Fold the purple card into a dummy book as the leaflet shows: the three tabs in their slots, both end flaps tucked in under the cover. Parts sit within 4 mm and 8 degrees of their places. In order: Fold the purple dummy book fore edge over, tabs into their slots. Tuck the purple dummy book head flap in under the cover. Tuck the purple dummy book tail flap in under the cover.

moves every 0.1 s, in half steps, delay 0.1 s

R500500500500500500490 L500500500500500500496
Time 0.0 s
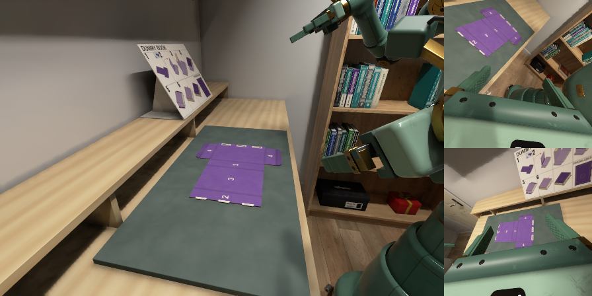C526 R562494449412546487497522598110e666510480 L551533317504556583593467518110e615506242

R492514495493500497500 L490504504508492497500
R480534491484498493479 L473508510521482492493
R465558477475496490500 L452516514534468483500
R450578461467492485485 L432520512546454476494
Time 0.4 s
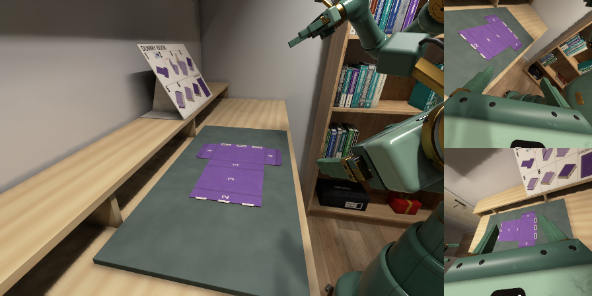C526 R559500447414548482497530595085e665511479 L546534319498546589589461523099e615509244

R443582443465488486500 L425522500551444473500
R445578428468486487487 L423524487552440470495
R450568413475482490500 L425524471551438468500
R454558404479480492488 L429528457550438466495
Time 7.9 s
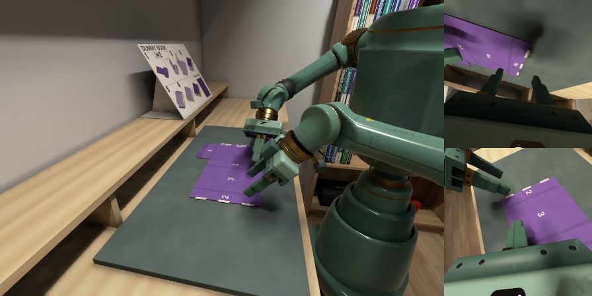C526 R523578386470568433409501542000e569547488 L515576357439576522478511403061e610541306

hold
hold
R498528504 L500530507
R496552505501502502500 L501556513500502500500
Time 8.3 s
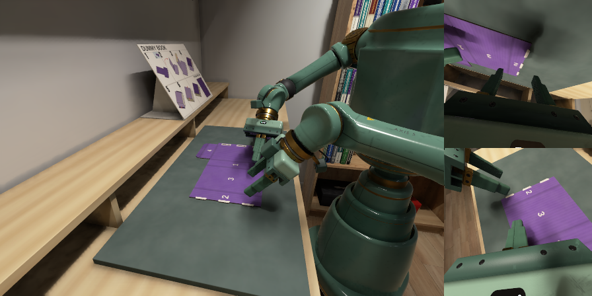C526 R523578386470568433409501542000e569547488 L516576357439576522478510403061e610541306

R495552503 L501558513
R497542499 L503544508
R501532497 L504532507
R501522497 L501520506
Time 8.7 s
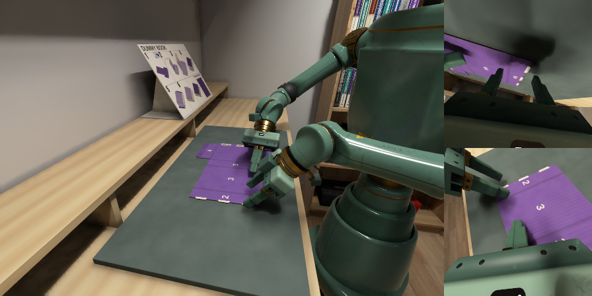C526 R522589386469568434409500542000e572551486 L516588360440577522477511403061e611546309

R500516500 L504510510
L504508514500500500500
L503508517
L503506517
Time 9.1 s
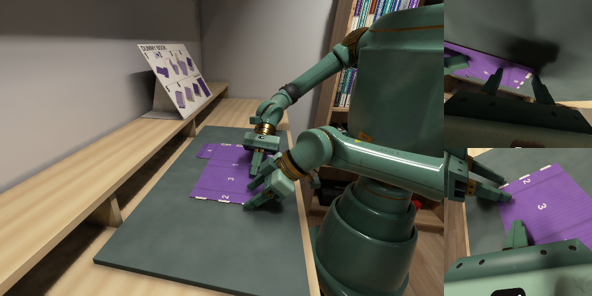C526 R522590386468567433409499542000e573552486 L516590361438576521478509403062e612548311

L503504512
L501500509
L501490509510502496500
L502478511514502496500
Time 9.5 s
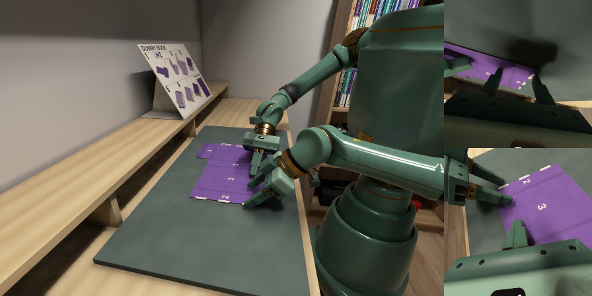C526 R522590385468567433409499542000e573552486 L517590362438576521478509403062e611548311

L502470515518500496500
L503468520521500496500
L504470526521502496497
L505474527521502496500
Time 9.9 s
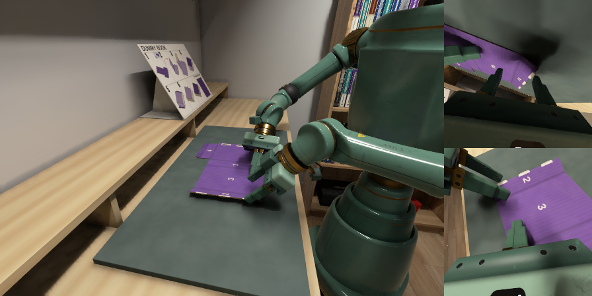C526 R522590385468567433409499542000e573552486 L517584363440575529479520404063e611546309

L499480503525500494500
R502512503 L492486476529500494500
R498496508 L493494474526502496500
R491478520 L496502482520500497500
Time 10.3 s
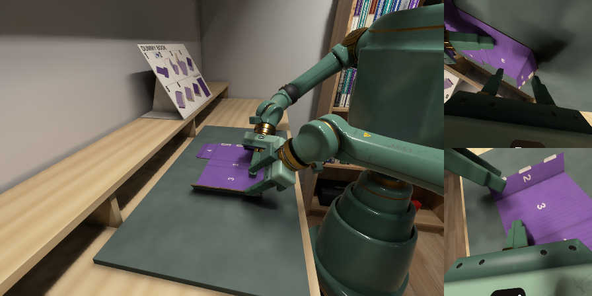C526 R522590386469567433409500542000e573552487 L517580363444570544480540411060e613544307

R469464552500498500500 L497506488514500496500
R450468590498496501500 L500508488512500497500
R438480605496496500500 L500510488512500497500
R434492605494498501500 L498512489512500497500
